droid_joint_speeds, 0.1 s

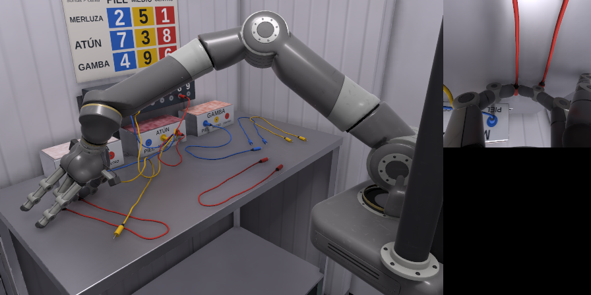R joints -22 49 41 79 -69 51 -44, 603 546 9, 38 25 -89, -40 91 9, 4, tips 0 -16 158, 30 121 160, 0 11 160, -30 120 161. Torso joints 681. Base. Camera -266 682 475, 76 -52 -39, -58 -82 -2

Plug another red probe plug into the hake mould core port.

[0.13, -0.07, 0.12, 0.01, 0.14, -0.02, -0.05, 1.00, 0.000, 0.012, -0.008, 0.000, 0.011, -0.005, 0.000, -0.009, -0.012, 0.000, -0.018, 0.014, 0.000, 0.000, 0.000, 0.00]
